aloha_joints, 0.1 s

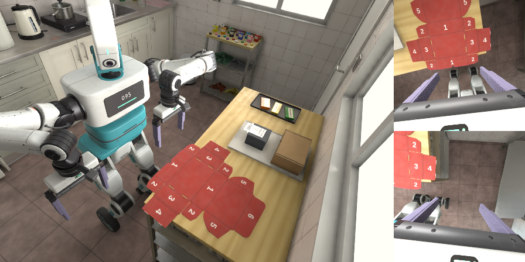R joints -12 118 28 113 -59 91 -147, 360 -359 256, 0 0 -100, 0 -100 0, 128. L joints 114 17 -85 99 -65 98 -96, 372 22 272, 0 0 -100, 0 -100 0, 128. Torso joints 330. Base. Camera 814 -474 932, -39 61 -69, 80 60 8
[1.992, 0.304, -1.479, 1.725, -1.136, 1.713, -1.670, 1.00, -0.217, 2.067, 0.482, 1.978, -1.037, 1.580, -2.557, 1.00, 0.330, 0.000, 0.000, 0.000]

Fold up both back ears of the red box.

[1.993, 0.299, -1.480, 1.721, -1.136, 1.714, -1.669, 1.00, -0.211, 2.060, 0.479, 1.981, -1.040, 1.582, -2.557, 1.00, 0.330, 0.000, 0.000, 0.046]
